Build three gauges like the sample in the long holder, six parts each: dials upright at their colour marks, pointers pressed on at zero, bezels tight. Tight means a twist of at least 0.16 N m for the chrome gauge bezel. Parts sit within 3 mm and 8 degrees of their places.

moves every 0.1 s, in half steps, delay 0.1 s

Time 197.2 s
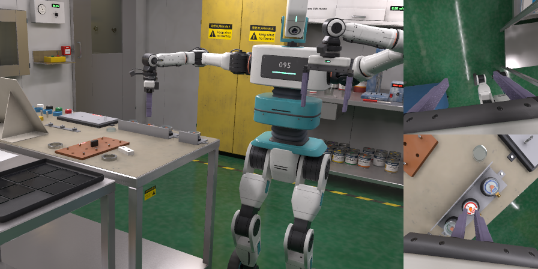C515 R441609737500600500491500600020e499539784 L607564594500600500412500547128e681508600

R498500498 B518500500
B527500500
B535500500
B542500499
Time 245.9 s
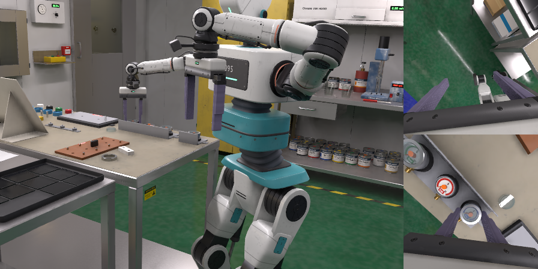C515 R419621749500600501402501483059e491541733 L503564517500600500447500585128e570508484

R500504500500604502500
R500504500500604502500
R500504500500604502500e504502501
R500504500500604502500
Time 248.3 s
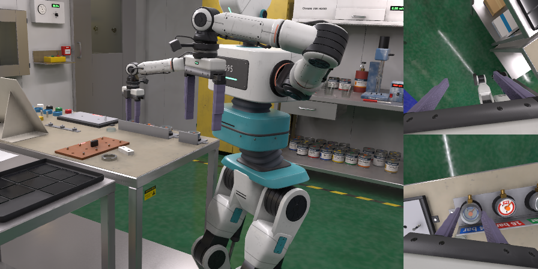C515 R419621749500600500568501427059e492542733 L503564517500600500447500585128e570508484

R502502500500516498500
R502502500500530498500
R502500498500534500500
R502500498500530500500
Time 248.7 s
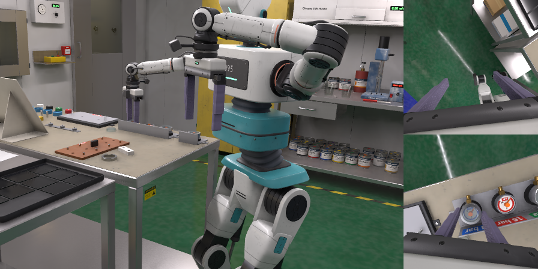C515 R419621749501600501560500420060e491542733 L503564517500600500447500585128e570508484

R502500500500518500500
R500500498
hold
hold
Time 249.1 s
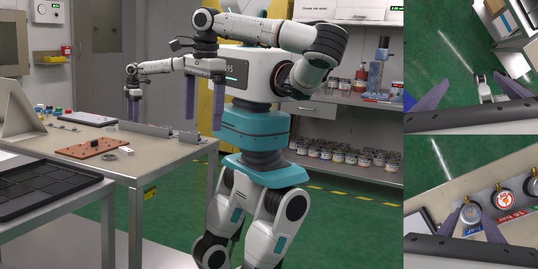C515 R419621749500600501550501413059e492541733 L503564517500600500447500585128e570508484

R500500498500492500500
R500500498500484500510
R500500500500486500508
hold
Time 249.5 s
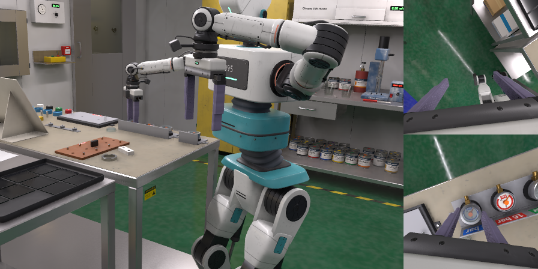C515 R419621749501600501556501417059e492541733 L503564517500600500447500585128e570508484

hold
R500498500
R500482500
R496466497500496500500
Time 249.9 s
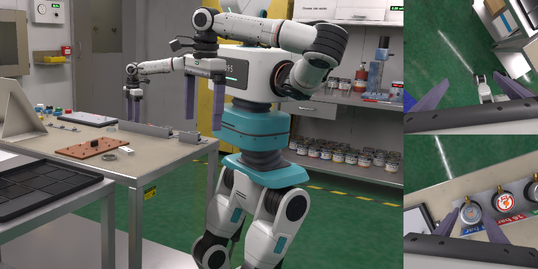C515 R419621749500600501557501418067e492541733 L503564517500600500447500585128e570508484

R482450488498486500500
R462444477498474500491e467496490
R441460465500470500500e446496482
R427484454500468500500e432492473
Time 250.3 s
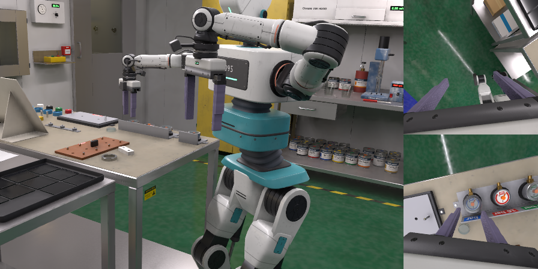C515 R413610745500600500568500426058e489540732 L503564517500600500447500585128e570508484

R422506451500468500500
R427522456500468500500
R449540468500472500500
R473552483502480502500
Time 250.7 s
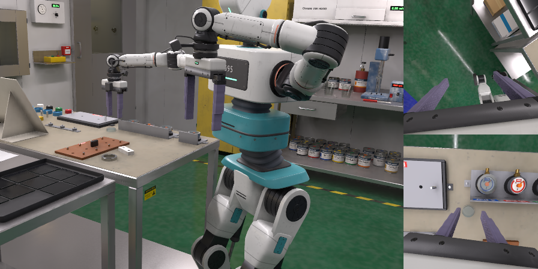C515 R398612735501600500583499445058e473538724 L503564517500600500447500585128e570508484

R489548494502490502500
R496536499
R500520500
R500508500
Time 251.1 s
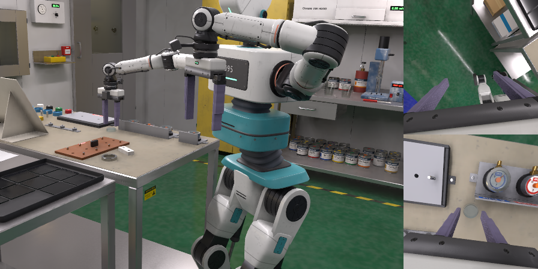C515 R395622734500600500587500450058e468538721 L503564517500600500447500585128e570508484

hold
hold
hold
R500508500
R502514500
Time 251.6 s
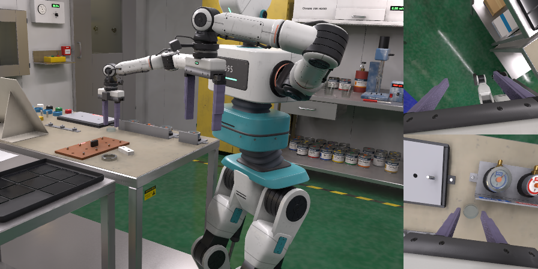C515 R395622734500600500587500450058e468538721 L503564517500600500447500585128e570508484

R500518500
R500516498
R500512498
R500506500
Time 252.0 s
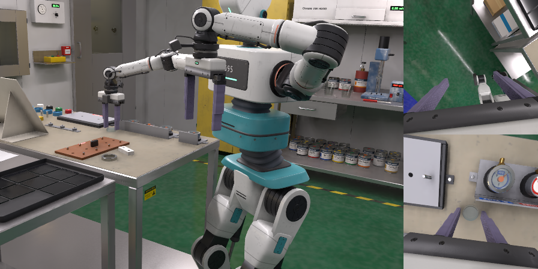C515 R395626734500600500587500450058e467539720 L503564517500600500447500585128e570508484

hold
hold
R500500500500500500480
hold
hold
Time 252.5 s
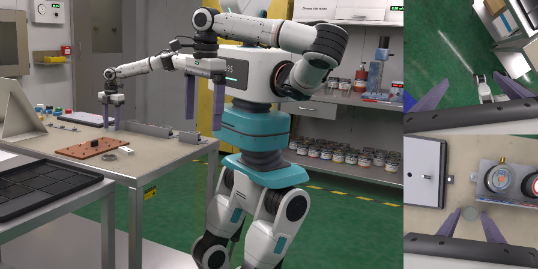C515 R395626734500600500587500450058e467539720 L503564517500600500447500585128e570508484

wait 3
R500500500500500500492
hold
hold
R500480500
R500456500500498500500
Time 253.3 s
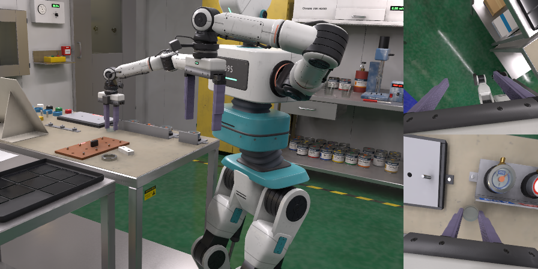C515 R395626734500600500587500450042e467539720 L503564517500600500447500585128e570508484

R504430499500494500500
R516418501500490500500
R548432505500482500500
R580456507498474498500e583516544 Le500500500
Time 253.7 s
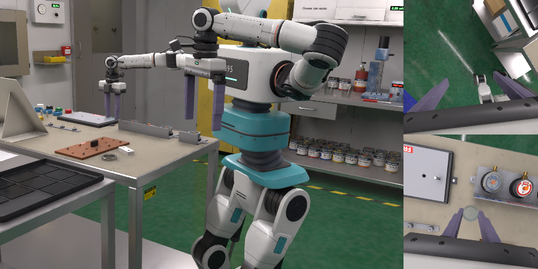C515 R398611734499600500590501456042e472538724 L503564517500600500447500585128e570508484

R596478508498470498500
R602494507498470498500
R604500507500470498500
R604504507498470498500e602518519
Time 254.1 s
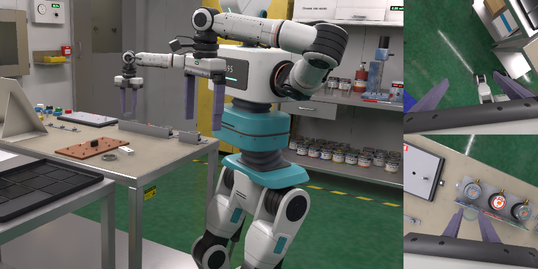C515 R419606736499600501597501476042e492541733 L503564517500600500447500585128e570508484

R602514509498470498500
R592526507498472498500
R560536503498478498500
R528540501498486498500
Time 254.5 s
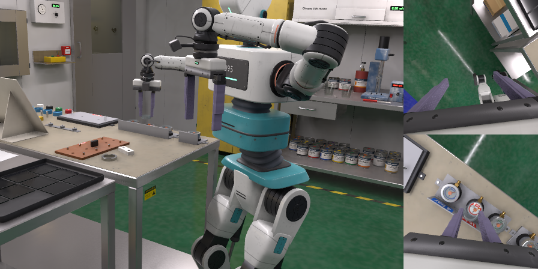C515 R437609737499600501600501495042e513544736 L503564517500600500447500585128e570508484

R508528499
hold
hold
R500500500
hold
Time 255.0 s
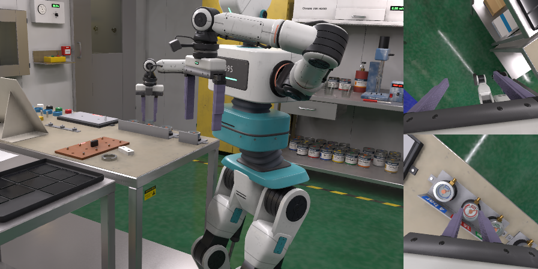C515 R441615737500600500600500501042e516544735 L503564517500600500447500585128e570508484

hold
R500506500502500500500e504510499
R500514500
R500518500
R500516500
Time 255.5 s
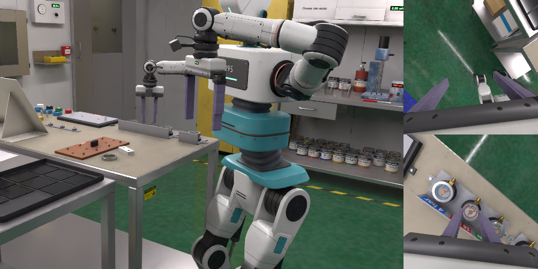C515 R441617737500600501600500501042e516546735 L503564517500600500447500585128e570508484

R498510500500500502500
R498508502
hold
hold
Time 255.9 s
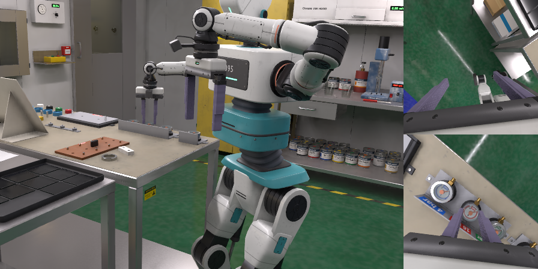C515 R441618737500600501600500501042e516546735 L504564517500600500447500585128e570508484

R498504502
R498500502
R498502500
R500506500
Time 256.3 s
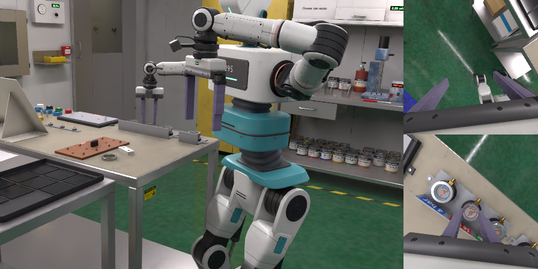C515 R441618737500600501600500501042e516546735 L503564517500600500447500585128e570508484

R500508500
hold
hold
R500502500
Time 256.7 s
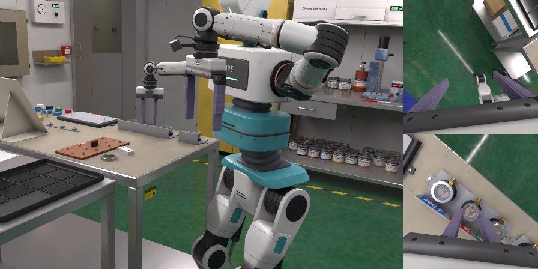C515 R441618737499600501600501501042e516545735 L503564517500600500447500585128e570508484

R500500500
R500502500
R500506500
hold
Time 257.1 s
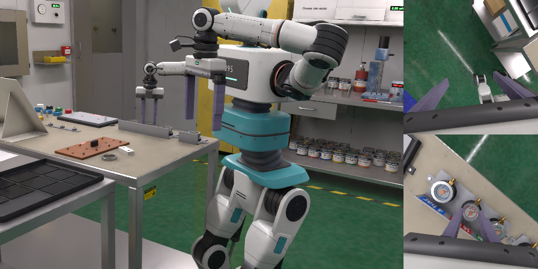C515 R441618737499600501600501501042e516545735 L503564517500600500447500585128e570508484

hold
hold
R500498500
R500492502
R500486502
